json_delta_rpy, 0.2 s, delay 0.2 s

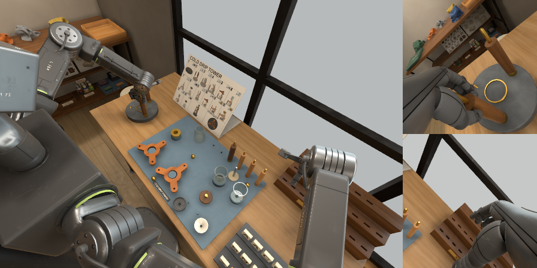R 519 -442 335, 0 0 -100, 100 0 0, 81, tips 13 -10 103, 18 89 104, 3 90 105, -11 90 102, -24 88 86. L 500 343 144, -1 1 -100, 2 -100 -1, 18, tips 13 -25 104, 21 -55 105, 6 -55 105, -8 -34 52, -17 -33 47. Base. Camera 126 -377 820, 48 39 -78, 65 -76 3

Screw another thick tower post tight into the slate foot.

{"right": {"position": {"x": -0.1, "y": 0.3, "z": 0.2}}, "left": {"position": {"x": -1.0, "y": -0.1, "z": -1.0}, "rotation": {"roll": -0.6, "pitch": 0.1, "yaw": -22.0}, "grip": 0.03, "ring": {"ring_x": 0.1, "ring_y": 0.1, "ring_z": -1.2}, "little": {"little_x": 0.0, "little_y": 0.0, "little_z": -1.1}}}
